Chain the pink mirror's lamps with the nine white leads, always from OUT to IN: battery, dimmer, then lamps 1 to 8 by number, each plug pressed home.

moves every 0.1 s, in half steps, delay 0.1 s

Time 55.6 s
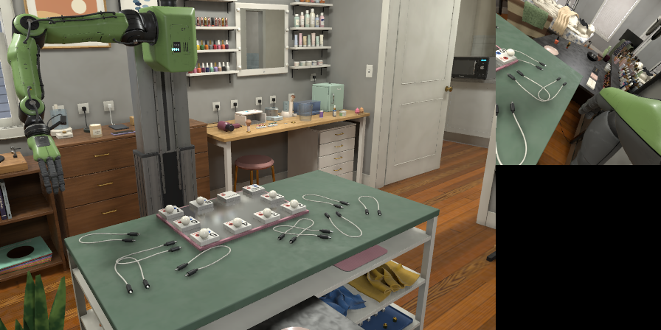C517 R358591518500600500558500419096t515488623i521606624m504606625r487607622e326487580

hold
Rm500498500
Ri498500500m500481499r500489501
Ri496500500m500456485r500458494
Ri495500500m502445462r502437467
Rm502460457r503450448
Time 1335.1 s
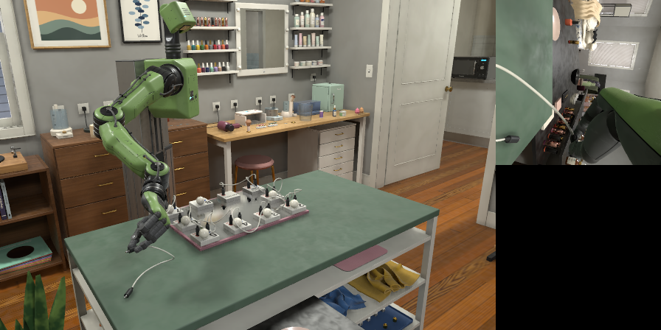C517 R430611460447551432576494435001t514535624i516557626m507544566r490543558e389556555

R491434505486522514500
R489422509485526513500
R486412511483528514500t500508498i501491498
R484404516482530512500t501509497i502490497
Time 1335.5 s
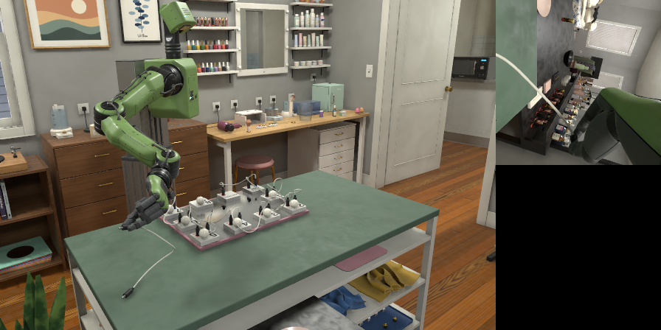C517 R427596461432538438565493424001t514535624i516557626m507544566r490543558e390552554

R483402517483530511500t501510497i502488496m500501499r500500499
R483398520482530510500t501512496i502487495m500501498
R481396518482528507500t501513496i502487495r500500498
R481394518480528504500t502515495i503486495m500500498
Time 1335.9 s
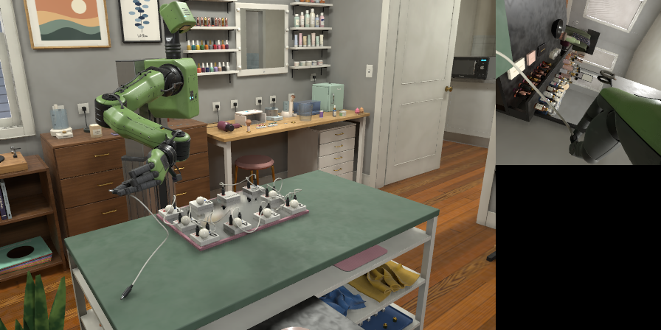C517 R423576465418526449549487414000t513535624i516556626m507545564r490542557e393546552

R481394518480526501500r500501499
R481396518480526498500i502486495
R480400517481524495500t502514496
R482408515481520493500
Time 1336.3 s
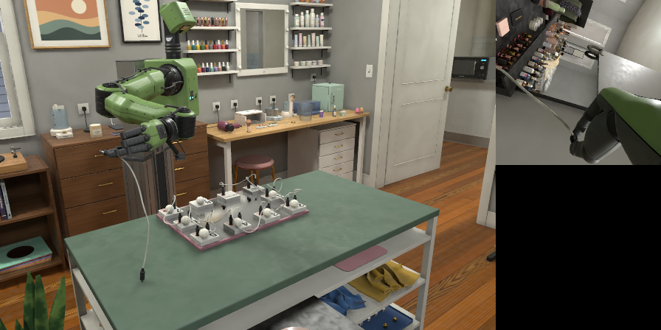C517 R420554469410520462532475409000t513536624i517557626m507545563r490543556e395537550

R485416513481518490500t503511497i502487496
R488428510480514485500t503507498i501491497
R491438508479510484500t503506498i501492497m500500501r500499501
R493450504476506481500m500500502r500499502
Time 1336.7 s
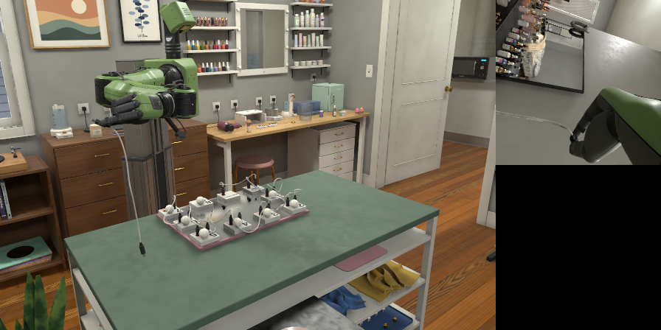C517 R417538472408524470519460410001t513535624i516557626m507545563r490543556e396530550

R496460501477504478500t502508498i501493498
R500470497477502475500t501508498m500500502
R502478496477500475500
R505488493475498474500
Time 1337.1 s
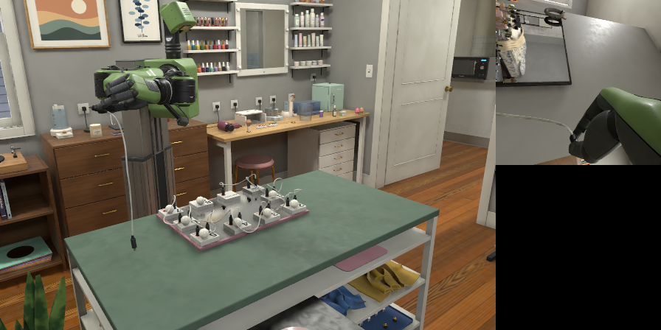C517 R416531471412533467509444418001t514535624i516557626m507545565r490542558e396526550

R508494491474496472500
R510498490474496472500
R508498491476496471500
R508498494476496471500
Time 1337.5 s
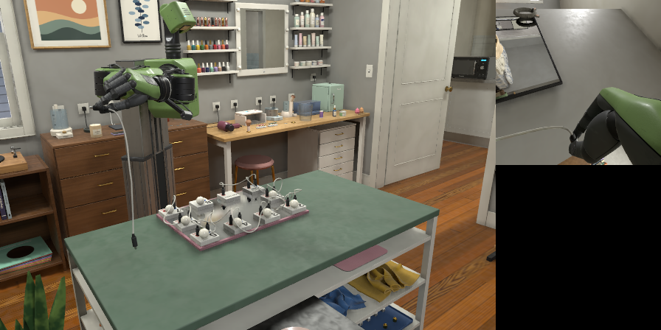C517 R418530469420543458499429430001t514535624i516557626m507545566r490542558e396525550

R508496494476496471500
R506498495476498471500
R505498493474498469500
R505498493474498469500
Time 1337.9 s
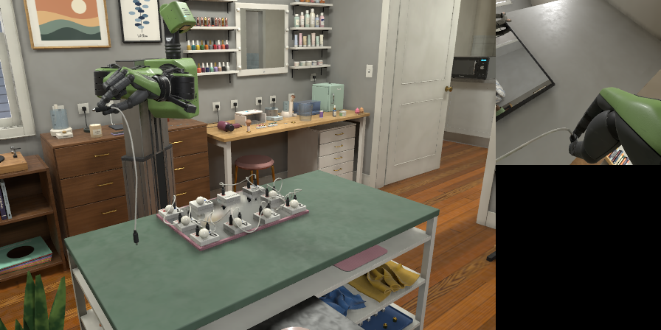C517 R419530467431551448484420443001t514535624i516557626m507545566r490542558e396525550

R506498495476498471500
R505498496476498471500
R505500496476498471500
R503500495476498471500
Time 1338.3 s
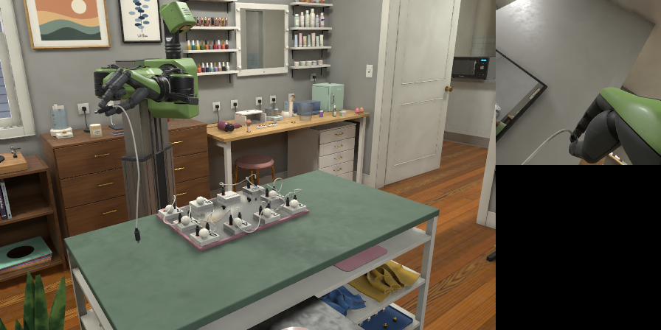C517 R421530466443554438467416457001t514535624i516557626m507545566r490542558e396525550

R503500495476498468500
R503500495476498468500
R505500496476498471500
R503500497476498471500
